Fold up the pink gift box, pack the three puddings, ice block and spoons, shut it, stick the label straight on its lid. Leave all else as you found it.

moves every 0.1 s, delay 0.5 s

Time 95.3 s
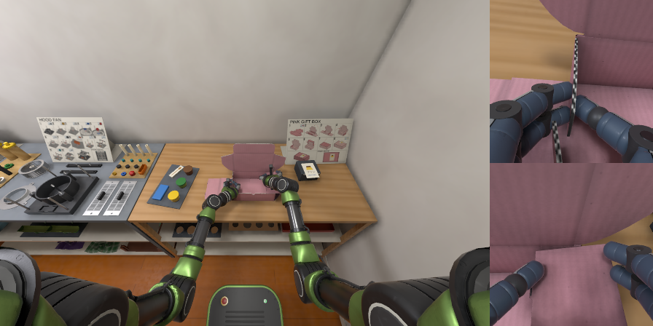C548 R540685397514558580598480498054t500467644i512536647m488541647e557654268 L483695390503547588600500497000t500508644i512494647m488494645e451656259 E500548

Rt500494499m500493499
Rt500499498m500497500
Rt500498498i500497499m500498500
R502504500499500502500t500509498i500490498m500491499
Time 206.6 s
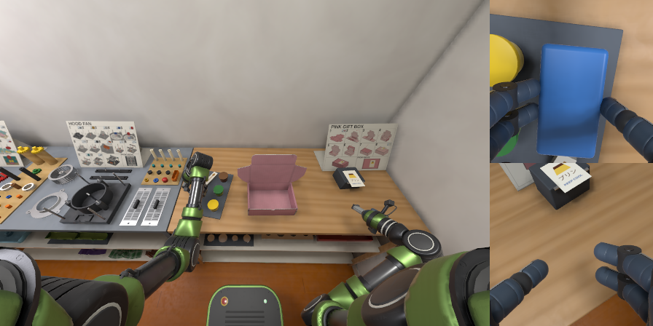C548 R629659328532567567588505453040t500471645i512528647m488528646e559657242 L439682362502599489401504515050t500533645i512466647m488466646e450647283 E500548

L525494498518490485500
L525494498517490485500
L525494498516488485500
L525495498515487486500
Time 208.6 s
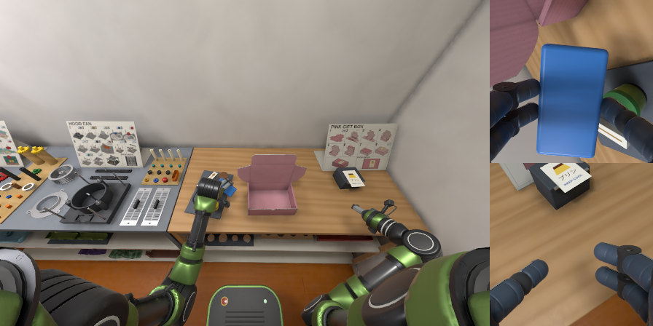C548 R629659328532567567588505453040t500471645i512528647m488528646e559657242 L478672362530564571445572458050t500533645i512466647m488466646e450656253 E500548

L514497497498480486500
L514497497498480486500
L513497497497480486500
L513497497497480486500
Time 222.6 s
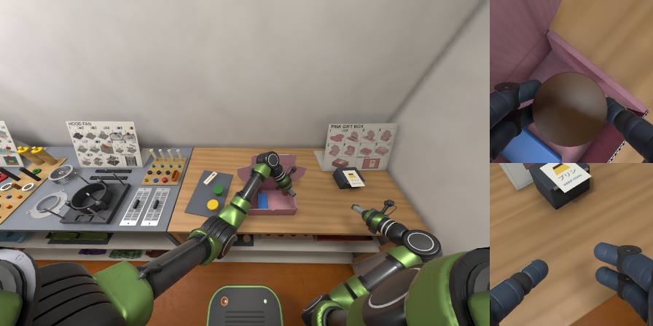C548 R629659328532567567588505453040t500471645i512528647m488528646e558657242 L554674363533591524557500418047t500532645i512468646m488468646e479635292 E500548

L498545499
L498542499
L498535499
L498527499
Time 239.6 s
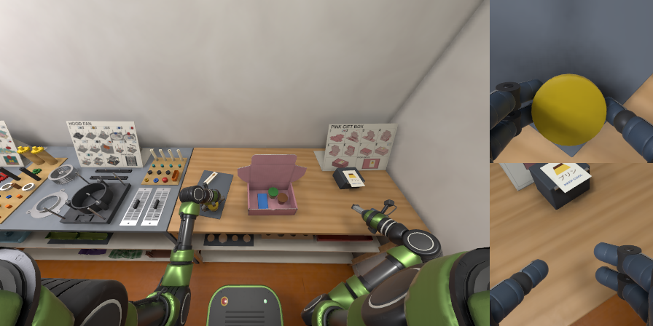C548 R629659328532567567588505453040t500471645i512528647m488528646e559657242 L460696352491598519591500542046t500532645i512469646m488468647e447657249 E500548

L519448499500504500500
L534454499500507500500
L547466499500509500500
L557478499500511500500
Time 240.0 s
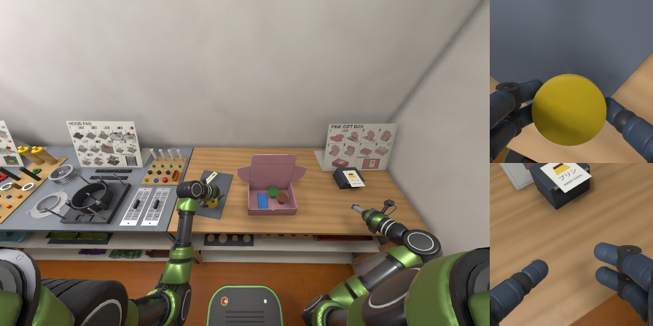C548 R629659328532567567588505453040t500471645i512528647m488528646e559657242 L460685352491598519591500542046t500532645i512469646m488468646e447657251 E500548

L562489499499512500500
L565495499499513500500
L565498500500513499500
L565500499500513499500
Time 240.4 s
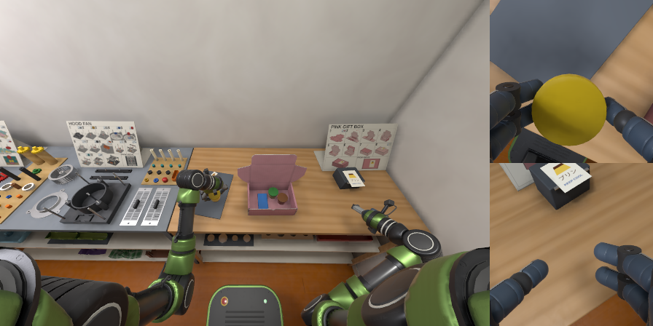C548 R629659328532567567588505453040t500471645i512528647m488528646e559657242 L468668352492598520593500538046t500532645i512469646m488468646e449655258 E500548

L565501499500513499500
L565502499500513499500
L565505499500513499500
L564509500500513499500
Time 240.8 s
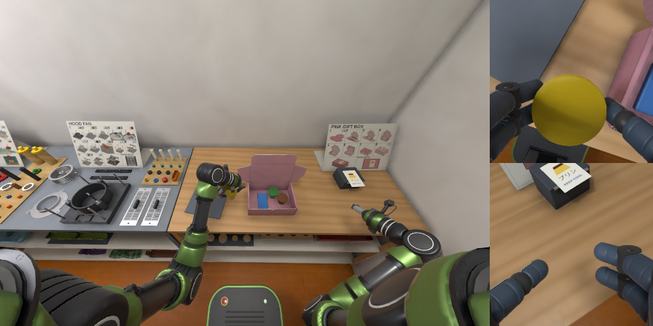C548 R629659328532567567588505453040t500471645i512528647m488528646e559657242 L488664353494598520597501524046t500532645i512469646m488468646e453654265 E500548

L562514499500513499500
L560517499501512499500
L553518499501511499500
L544515499501509499500
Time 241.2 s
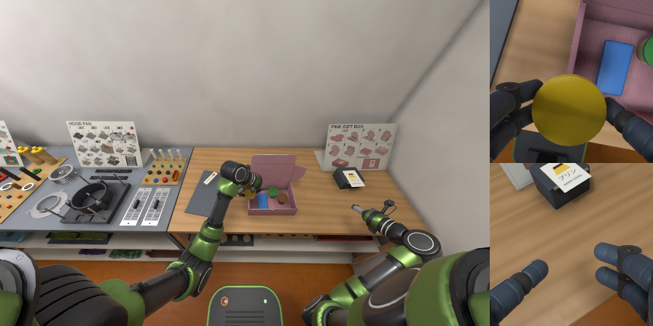C548 R629659328532567567588505453040t500471645i512528647m488528646e559657242 L511665353497598521600501510046t500532645i512469646m488468646e461651270 E500548

L530511499500506499500
L516505499
hold
hold
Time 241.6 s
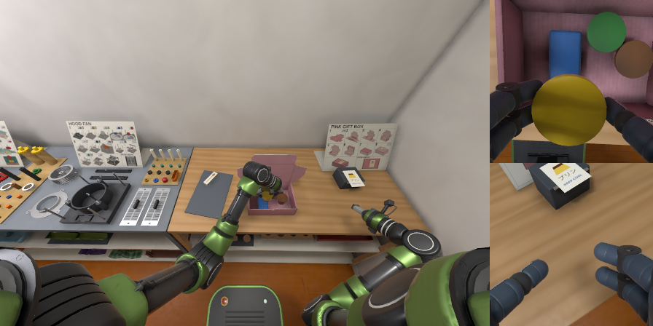C548 R629659328532567567588505453040t500471645i512528647m488528646e559657242 L532670353500598521600501495046t500532645i512469646m488468646e469648275 E500548

hold
L498514499
L498529499
L498542499
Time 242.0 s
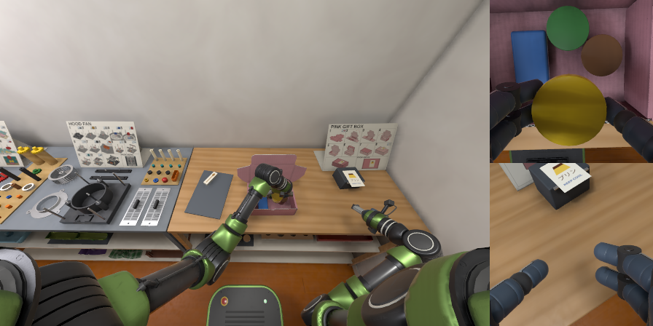C548 R629659328531567567588505453040t500471645i512528647m488528646e558657242 L542674353502598521599500488046t500532645i512469646m488468646e474645277 E500548

L499545499
L499542499
L499536499
L499527499
L499520499
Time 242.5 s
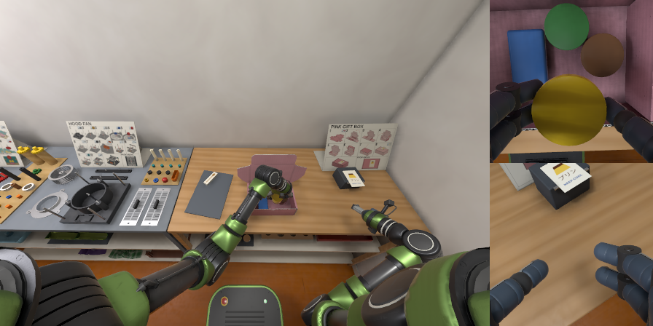C548 R629659328531567567588505453040t500471645i512528647m488528646e559657242 L542678353502598521599500488046t500532645i512469646m488468646e474646277 E500548

L498512499
hold
hold
hold
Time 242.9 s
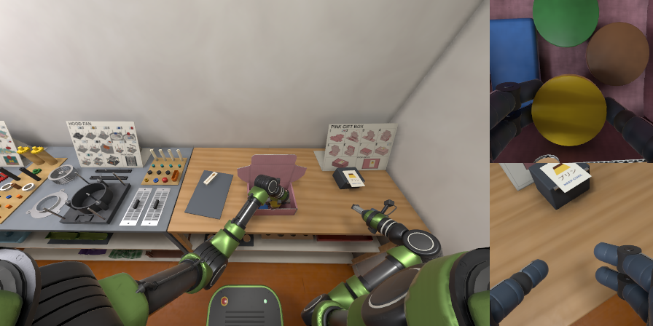C548 R629659328531567567588505453040t500471645i512528647m488528646e559657242 L542692353502598520599500488046t500532645i512469646m488468646e472647275 E500548

L499499499t500495499i500504499m500505499
L499498499t500499500i500500501m500500501
L500497499t500501500i500498500m500498500
L500495499t500502500i500497500m500497500
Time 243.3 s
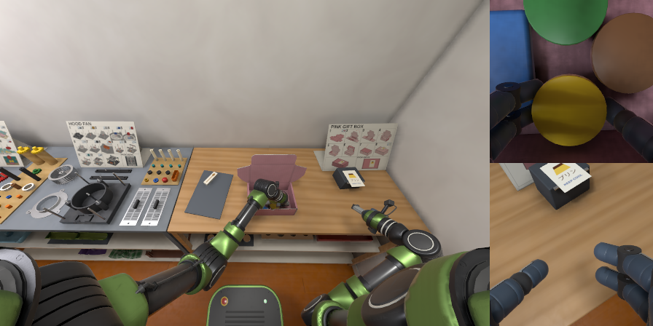C548 R629659328531567567588505453040t500471645i512528647m488528646e559657242 L542698353502598521599500488046t500532645i512469646m488468646e472647274 E500548

L499486499t500504500i500497500m500496500
L499476499i500497500m500497500
L499467499t500503500
L499462499
L498455499501501500500i500499500
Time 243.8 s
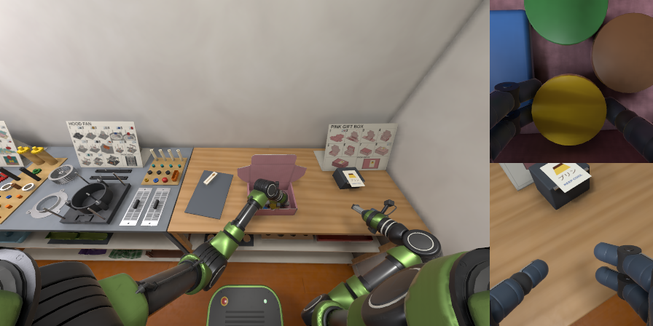C548 R629659328531567567588505453040t500471645i512528647m488528646e559657242 L542697353502598521599500488050t500533645i512467647m488466647e472647274 E500548

L494451497
L478455491504503498500i500499500
L460464484507505497500
L445474479510507495500
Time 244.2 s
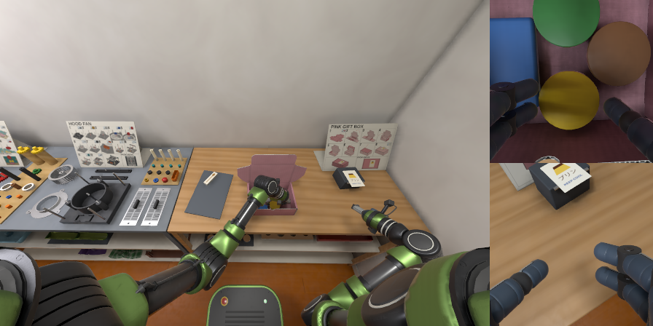C548 R629659328531567567588505453040t500471645i512528647m488528646e559657242 L542690353503598521599500488057t500537645i512464647m488463647e472647275 E500548

L438479479511508495500
L434484488511509495500
L434489500510509497500
L437494516507509499500
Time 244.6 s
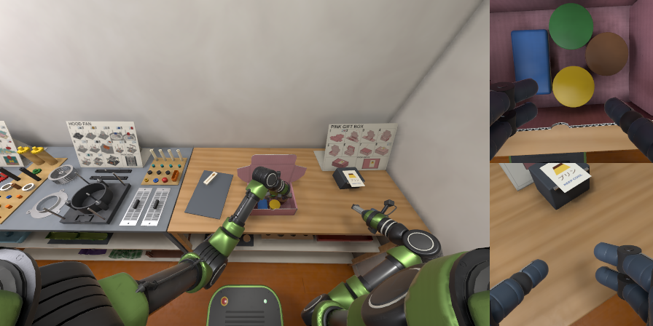C548 R629659328531567567588505453040t500471645i512528647m488528646e558657242 L538674352504597523599499486058t500538645i512463647m488463647e472647275 E500548

L441498529505508500500
L445500539504508502500
L447501543504507502500
L449501545504507503500
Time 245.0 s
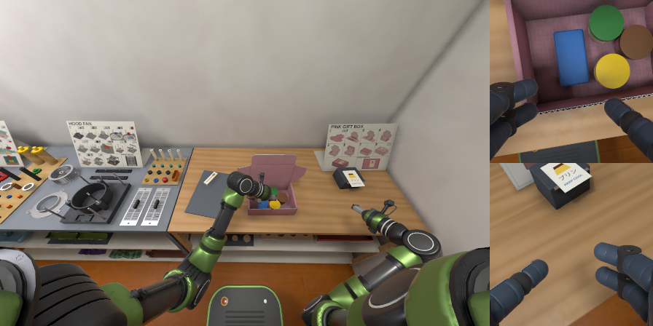C548 R629659328531567567588505454040t500471645i512528647m488528646e559657242 L519667347513593535597495476058t500538645i512463647m488463647e460653264 E500548

L449502545503506503500
L449502545503506503500
L449502545503506503500
L450501545504507503500
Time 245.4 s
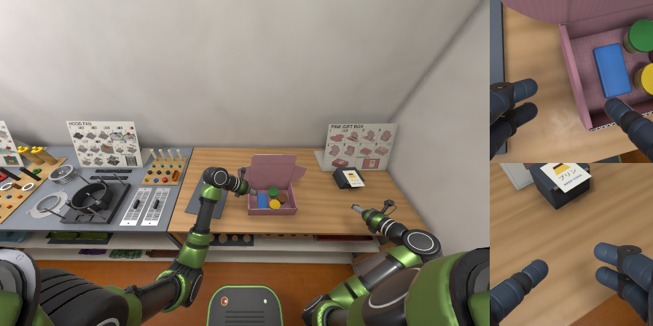C548 R629659328531567567588505453040t500471645i512528647m488528646e559657242 L499666357516590539594497467058t500538645i512463647m488463647e454654264 E500548

L450501545503507503500
L450503545502506503500
L450506544501506503500
L451515540497506502500
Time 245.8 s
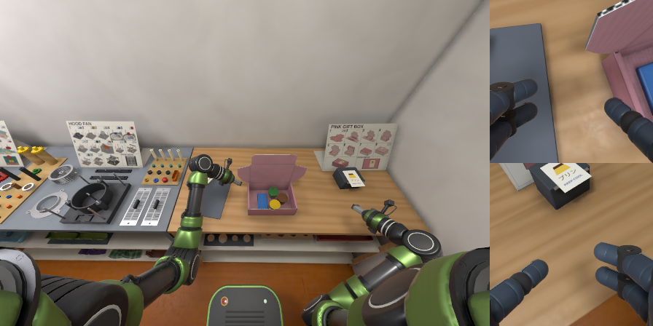C548 R629659328531567567588505453040t500471645i512528647m488528646e559657242 L482667372517589541591501460058t500538645i512463647m488463647e451651275 E500548

L454523535493506502500
L463527526490505502500
L473526517489503502500
L485518507492502501500
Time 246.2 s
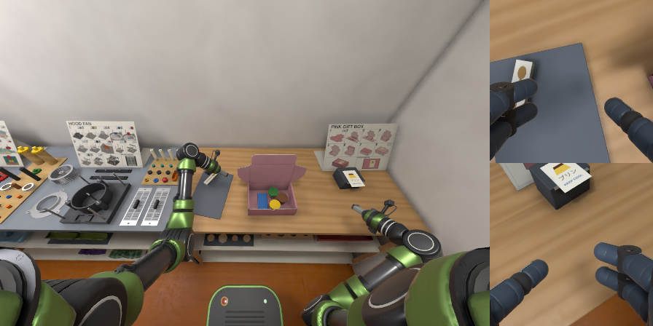C548 R629659328531567567588505453040t500471645i512528647m488528646e559657242 L465668388518589542588505452058t500538645i512463647m488463647e445644288 E500548

hold
L498502499
hold
hold
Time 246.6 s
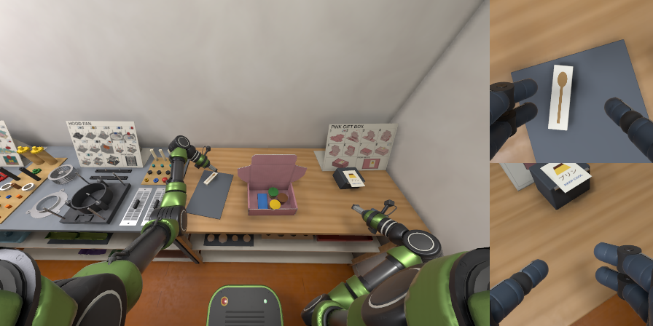C548 R629659328532567567588505453040t500471645i512528647m488528646e559657242 L451676399519592534584503446058t500538645i512463647m488463647e439633303 E500548

L500499499
hold
L500501499t500496501i500504500m500504500
L500510498t500495501i500505500m500505500
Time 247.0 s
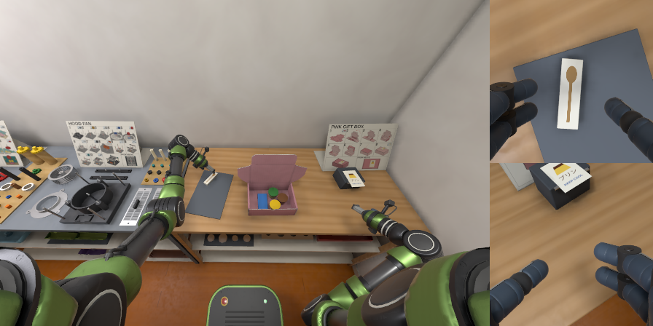C548 R629659328532567567588505453040t500471645i512528647m488528646e559657242 L448680400519594529583500445058t500538645i512463647m488463647e437627308 E500548

L500521498500499500500t500495500i500505500m500505500
L500529499t500498500i500502500m500502500
L500532499t500494499i500505499m500505499
L500530499t500498500i500502500m500502500
L500528499t500500501
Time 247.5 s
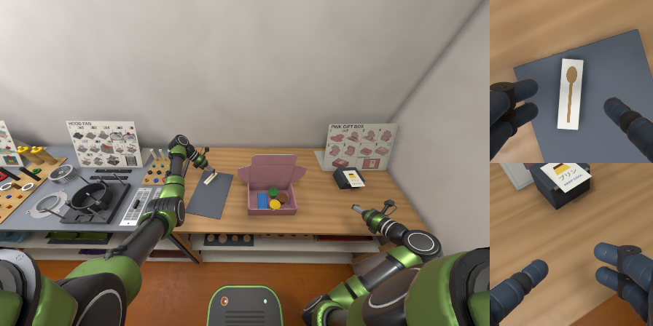C548 R629659328532567567588505453040t500471645i512528647m488528646e559657242 L448680400519594529584500445054t500536645i512464647m488465647e437627308 E500548

L500526499t500502500
L500523499
L500515498
hold
